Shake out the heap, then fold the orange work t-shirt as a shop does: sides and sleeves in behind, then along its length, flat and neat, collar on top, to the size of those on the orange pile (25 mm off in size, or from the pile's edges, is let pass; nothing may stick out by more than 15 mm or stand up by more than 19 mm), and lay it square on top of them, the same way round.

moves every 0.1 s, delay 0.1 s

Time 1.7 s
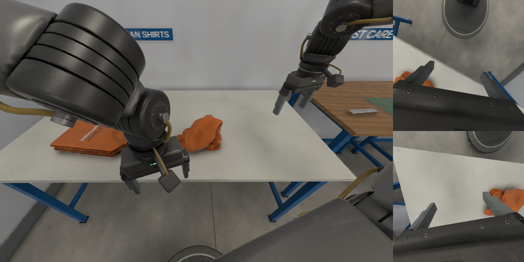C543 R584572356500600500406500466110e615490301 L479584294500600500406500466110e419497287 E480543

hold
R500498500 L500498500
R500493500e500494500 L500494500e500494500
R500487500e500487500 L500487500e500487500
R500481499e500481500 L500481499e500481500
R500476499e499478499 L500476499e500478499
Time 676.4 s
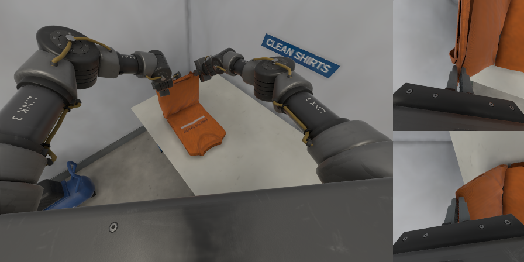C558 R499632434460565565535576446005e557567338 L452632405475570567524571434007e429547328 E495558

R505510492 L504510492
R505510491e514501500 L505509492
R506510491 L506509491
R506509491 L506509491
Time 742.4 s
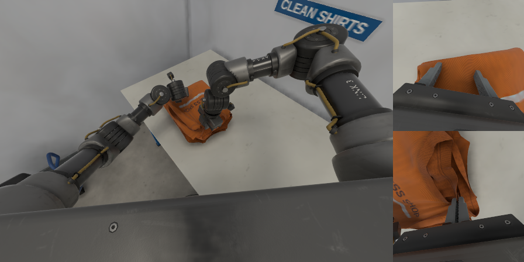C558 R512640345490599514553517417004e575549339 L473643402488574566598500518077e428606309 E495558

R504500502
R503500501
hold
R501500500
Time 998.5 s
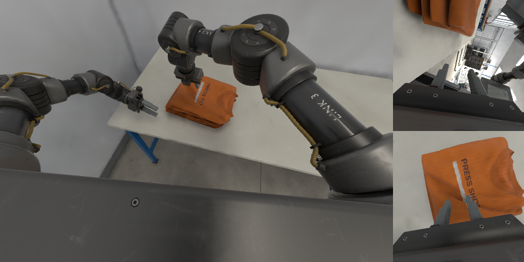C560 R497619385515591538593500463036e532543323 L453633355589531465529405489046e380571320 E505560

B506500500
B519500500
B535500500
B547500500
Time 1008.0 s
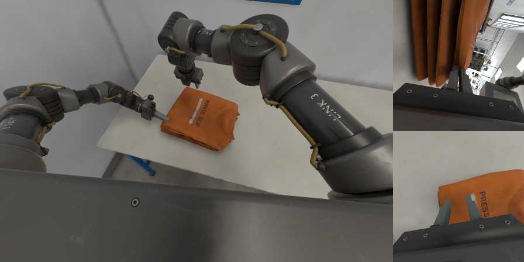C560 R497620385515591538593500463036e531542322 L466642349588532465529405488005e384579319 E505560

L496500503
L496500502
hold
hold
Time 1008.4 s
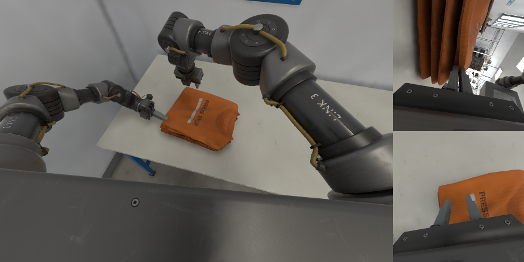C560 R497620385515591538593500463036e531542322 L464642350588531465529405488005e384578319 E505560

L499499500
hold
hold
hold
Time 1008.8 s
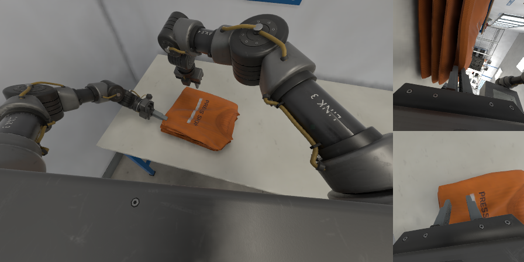C560 R497620385515591538593500463036e531542322 L464642350588532465529405488005e384578319 E505560

hold
R505500496500500502500
R511500492500500503500
R520500488500500505500e544489512
R525500484500500507500e554486511 L501500500
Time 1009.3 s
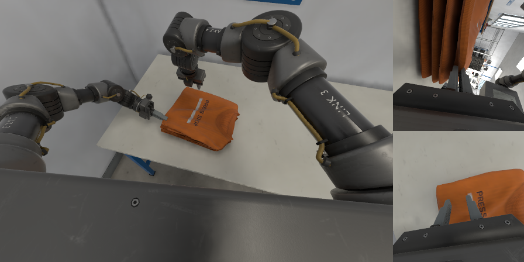C560 R501620382512592538593503463036e542541325 L464642350588531465529405488005e384578319 E505560

R530500479500500509500e562484509
R532501475499500511500e567486505
R532500473499500511500e566494502
R531501472499500511500e564501498
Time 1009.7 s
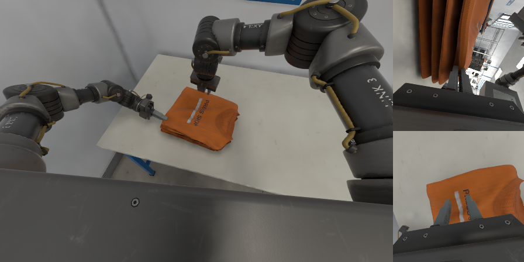C560 R513620373499592538592516463036e568536328 L464642350588531465529405488005e384578319 E505560

R528501472499500511500
R527502471499500511500
R525501471499500511500
R524501471499500511497
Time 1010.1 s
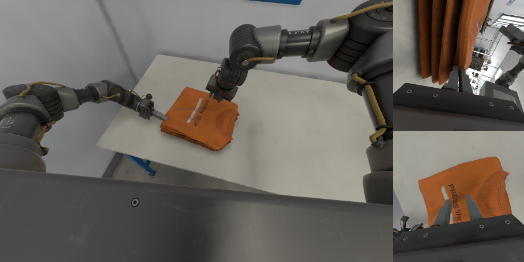C560 R524620361485591538588530463036e591538325 L464642350588531465529405488005e384578319 E505560

R522501471499500511500
R520502471500499511500
R518502471500499511500
R516502470499500511500
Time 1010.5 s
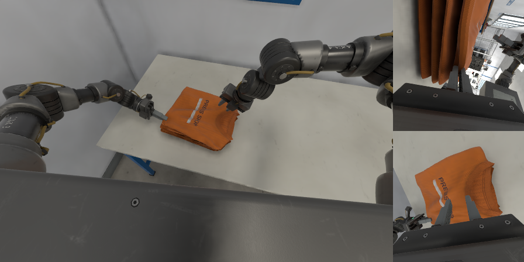C560 R532620349471588538582543464033e612543317 L464642350588531465529405488005e384578319 E505560

R514505470499500511500e541517475
R513509469500500511500e540521472
R512513468500500511500
R511516466500500511500
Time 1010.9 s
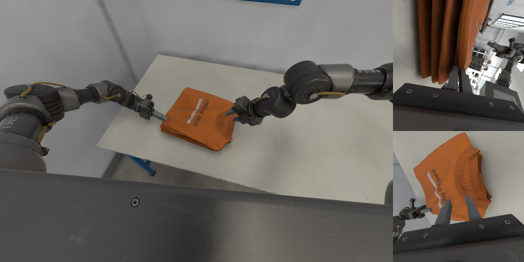C560 R538624336458582538575555463033e628552305 L464642350588532465529405488005e384578319 E505560

R509517466500500512500
R507520465499499512500
R506520467500499510500
R504518472500500509500
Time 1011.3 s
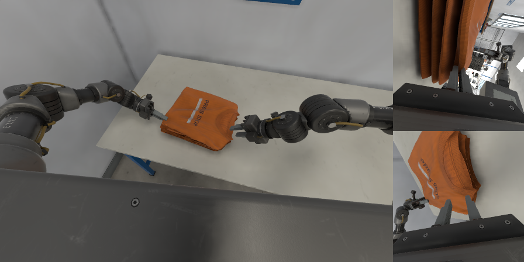C560 R541632322445575537565566463033e641567289 L464642350588532465529405488005e384578319 E505560

R502514479500500507500
R501510485500500505500
R500505492
hold
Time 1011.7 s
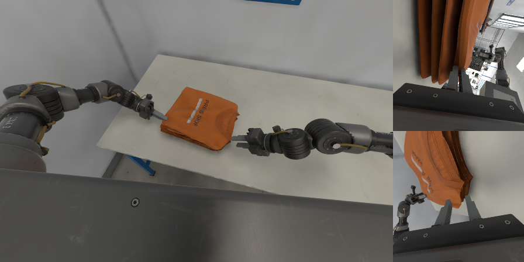C560 R542636316440571537560571463033e645573279 L464642350588532465529405488005e384578319 E505560

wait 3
L500500500
L500501500
L500502500500500499500
L499501500500500499510
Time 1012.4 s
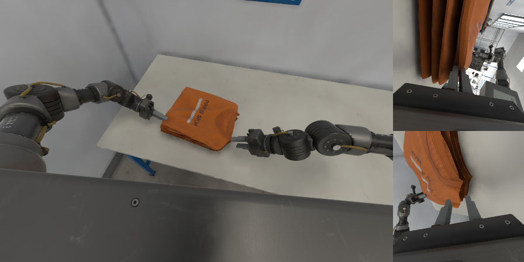C560 R542636316440571537560571463033e645573279 L464643350588531465529405488005e384579319 E505560

L500500500500500500506
L501498500500500500517
L502495499
L502494499500500500518
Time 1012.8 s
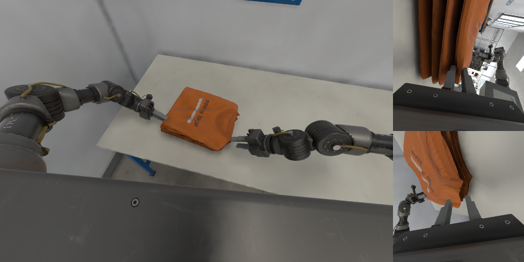C560 R542636316440571537560571463033e646573279 L464642350589531465528405489015e384578319 E505560

L502494499
L502494499500500500520
L499495500
L496497502500500500503
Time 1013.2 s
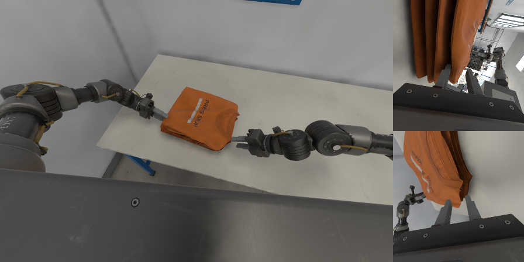C560 R542636316440571537560571463033e646573279 L465640349588531465529405489036e383577319 E505560

L492498504
L489498505500500500503
L488498504
L488498503
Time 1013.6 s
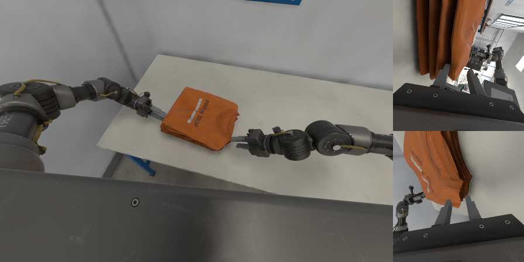C560 R542636316440571537560571463033e646573279 L461639351588531465529405489042e382576319 E505560

L488495501
L488492499
L489489497
L489489496
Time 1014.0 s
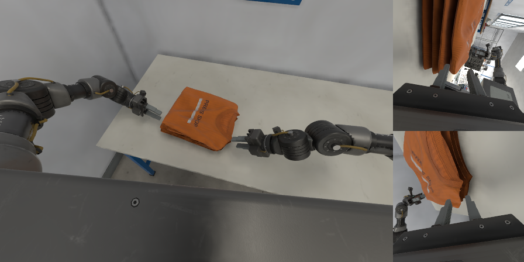C560 R542636316440571537560571463033e646573279 L456636351589531465529405489042e380573318 E505560

L492491496
L494493497
hold
hold
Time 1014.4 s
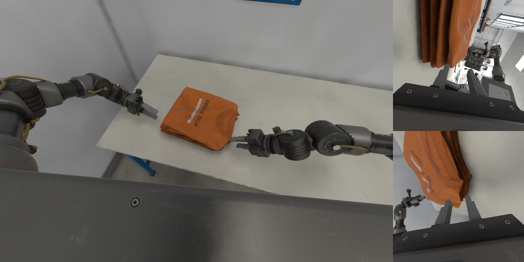C560 R542636316440571537560571463033e646573279 L453633350588531465529405488042e377571316 E505560

hold
L500498496499498500500
L501495491498495502500
L501491485496492503500
L502487481495490504500
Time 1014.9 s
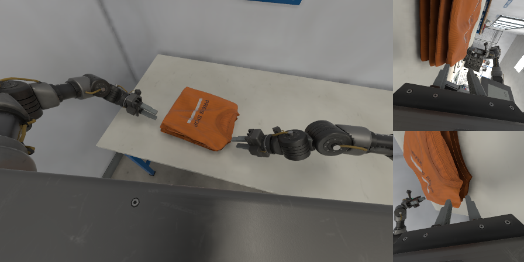C560 R542636315440571537560571463033e645573278 L454632347589532469531405492042e371572311 E505560

L504486477494488505500
L507485476493486506500
L509487476493485506500
L511489478493485506500
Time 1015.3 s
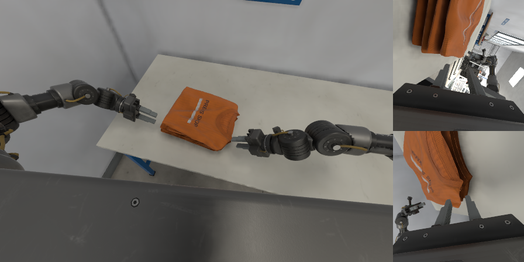C560 R542636316440571537560571463033e646573279 L456626338591537482539408507042e360571297 E505560

R500500500500500501500 L513493481493485506500
R500500500501500502504 L516496483493485506500
R500499500502500504500 L519499484493485506500
R501498501503500505507 L522500483493485506497
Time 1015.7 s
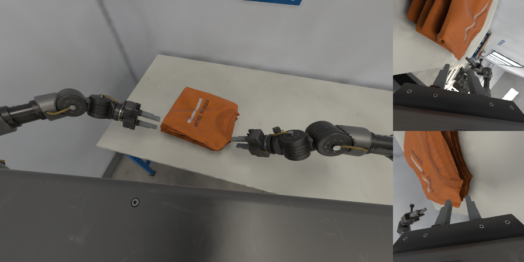C560 R542636316439569538559572464037e647574277 L462624331590544497543413524042e355571290 E505560

R502497502503499506500 L525501483493484506497
R502496502503499506505 L527502483492485506500
R502496503504500506500 L530502484492485507500
R503496504504500506504 L531502484493485507500
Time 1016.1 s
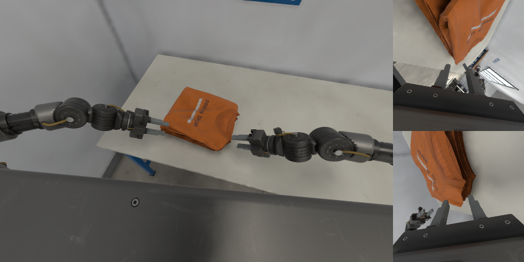C560 R542635316433563540553578467045e649576271 L472624324585552511543421543039e358575293 E505560

R504496504503499506500 L533501484493485507500e527514532
R503495503503499505500 L532501486494486506500e533510538
R502497502502500503500 L521500492496491504500e525498532
R501499501 Le511486519
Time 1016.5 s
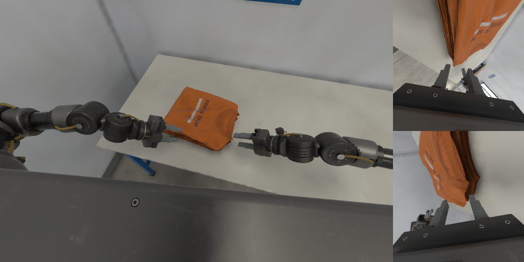C560 R543633318428556542548583472049e650576267 L485625318576561522540429559039e369578306 E505560

Le503479512
Le502478511
Le503479511
Le505479511
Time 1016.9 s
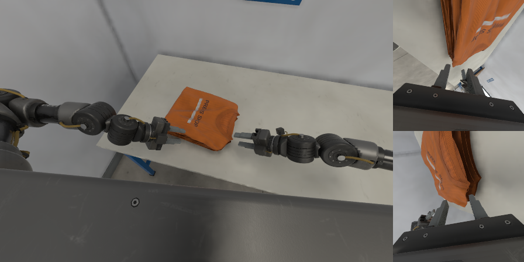C560 R544633318428555542547583472049e651576267 L486625317576562523539430560039e371570311 E505560

Le506478512
Le509479512
R500500500501500501504 L501500499500499500500e512480514
R501498501502500502500 L512500496498495502500e528486525
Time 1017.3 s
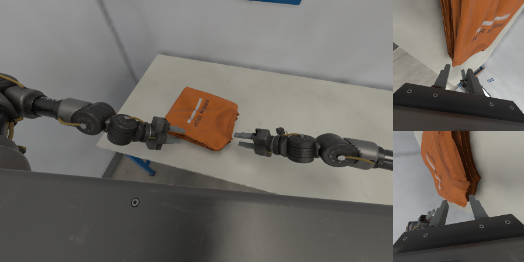C560 R543633318428555542547583472049e650576266 L486625317575562523539430560039e374561316 E505560

R502497502502500504510 L526501492495490504497e558479545
R502496503502499505500 L534503491493487506500e587467555
R503497503503499506505 L535504491493486507500e607453551
R503496503504500506500 L532505492494487507500e614451535
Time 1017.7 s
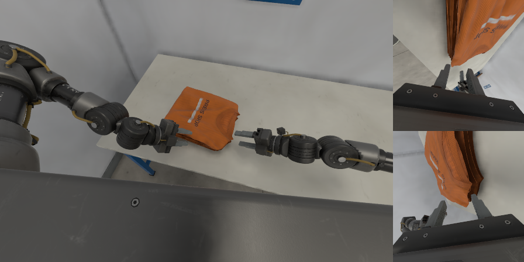C560 R544632319425550543543587475065e651577264 L496626314568568528534437570036e405550335 E505560

R502497501503500505500 L530508492495489506500e622448518
R501495501503500505506 L529510493496490505497e628446499
R501496501503499504500 L529513494496490504500e636446477
R502497502503500504500 L529513495496490504500e622458463
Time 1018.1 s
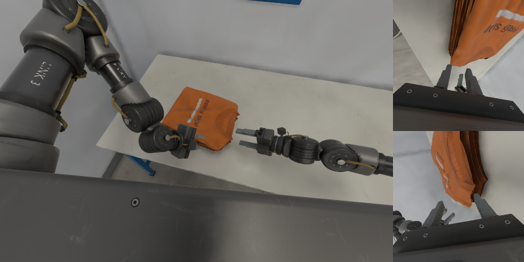C560 R545630319421542545536591479070e652577261 L509629311558574533527444579033e455529336 E505560

R501498502502500503500 L518509497497493504500e567483475
L506503498e512506497
L497501500499499500500e482520512
Le475527515
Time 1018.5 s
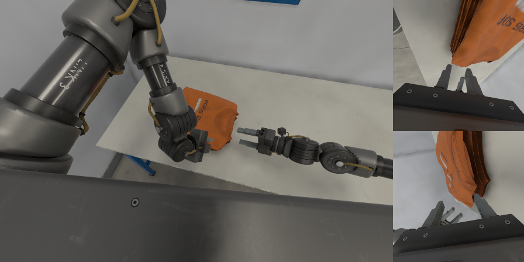C560 R545630320420538546533592481070e651578261 L514632311553578535522448582033e466529333 E505560

R499500500 Le475529513
L502500499e478533512
Le479534509
Le480537507
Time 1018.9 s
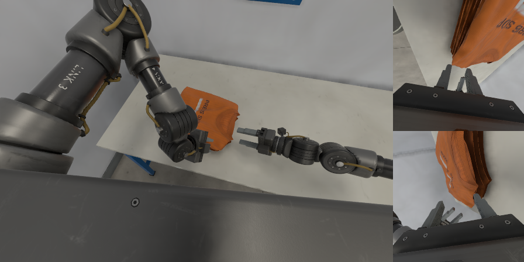C560 R545629320420538546533592481070e651578261 L515632310553578534522448583033e457542338 E505560

R498500500500500500505 L500501500500499500500e488537504
R499499501501500501500 L509506499499496501500e514522497
R501498501502500503500 L521511498497493503497e537504491
R503498501502499504500 L525511497497493503500e540496488
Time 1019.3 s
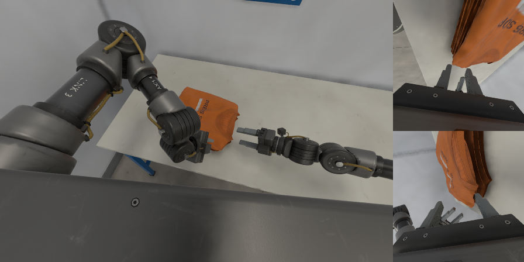C560 R545630320420537546532593482075e653579260 L518634310551578535520450584033e461552337 E505560

L520509498497494503500
R500498502 L509504500
hold
L498500500
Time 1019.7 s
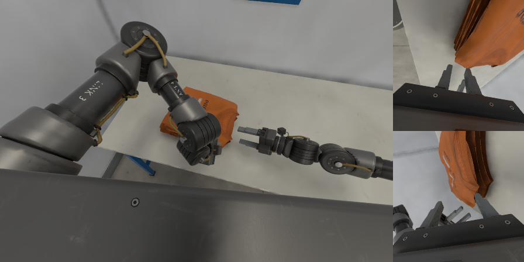C560 R545629321418534546530594483075e651578260 L524637310546581536516453587030e468550335 E505560

hold
hold
hold
hold
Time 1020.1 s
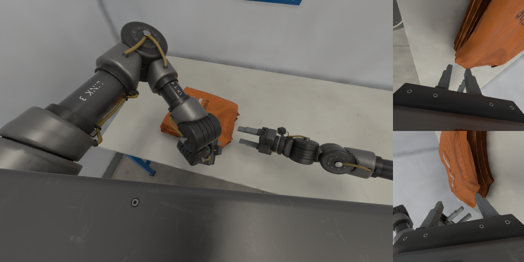C560 R545629321418534546530594483075e652578260 L524637310546581536516453587030e468550335 E505560

hold
hold
hold
L501501500
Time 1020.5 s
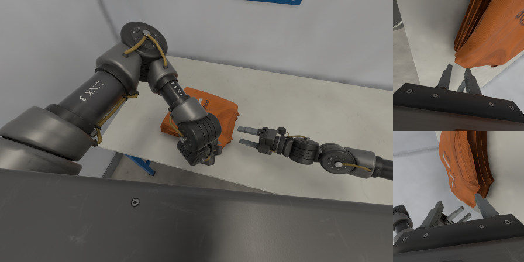C560 R545629321418534546530594483075e652578260 L524637310546581536516453587030e468550335 E505560

L501503500
L500505500
L500506501
L501506501
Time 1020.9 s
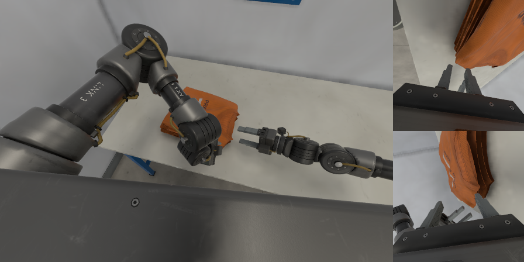C560 R545629321418534546530594483075e652578260 L524638310546581536516453587030e467553335 E505560

L501506501
L501506501
L501506501
L501505501
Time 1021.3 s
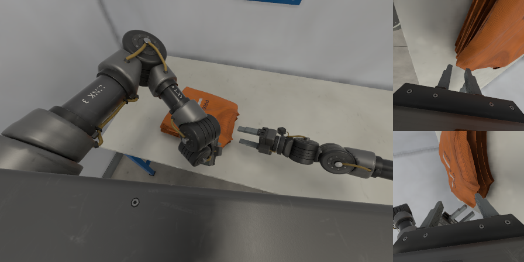C560 R545629321418534546530594483075e652578260 L524641310546581536516453587030e466556335 E505560

L502505501
L502505502
L502504502
L502502503
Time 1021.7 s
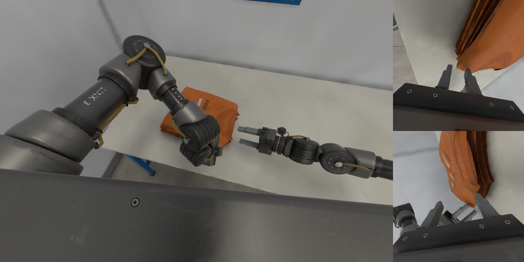C560 R545629321418534546530594483075e652578260 L525643311546581536516453587030e464558336 E505560

L502501503
L501501503500500500497
L501501503
L501500503
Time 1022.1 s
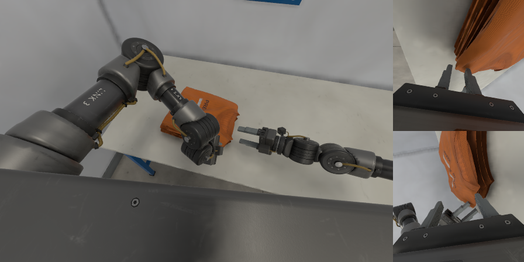C560 R545629321418534546530594483075e652578260 L526644312546581536516453587030e463559336 E505560

L501500503
hold
hold
hold
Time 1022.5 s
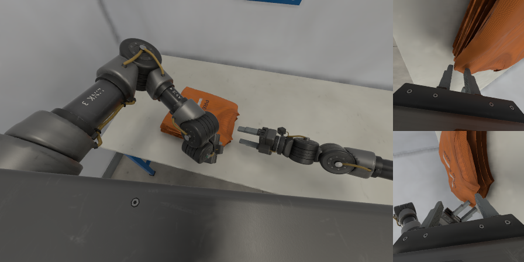C560 R545629321418534546530594483075e652578260 L526644313546581536516453587027e462559336 E505560

L500500500500500500497
L501500501500500500494
hold
L500500501500500501497
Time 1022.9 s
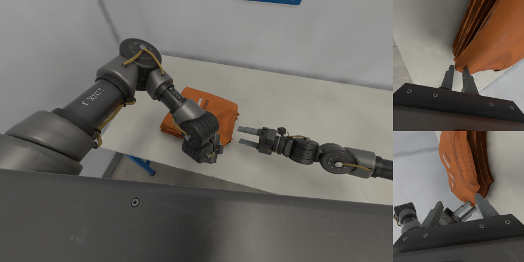C560 R545629321418534546530594483075e652578260 L527644313546581536516453587021e462559336 E505560

L500501500
L501501500500500500497
hold
hold
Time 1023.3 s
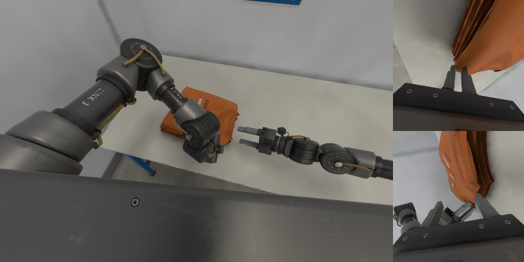C560 R545629321418534546530594483075e652578260 L527644314546582536516453587015e462560336 E505560

hold
L500500499500500500497
hold
hold
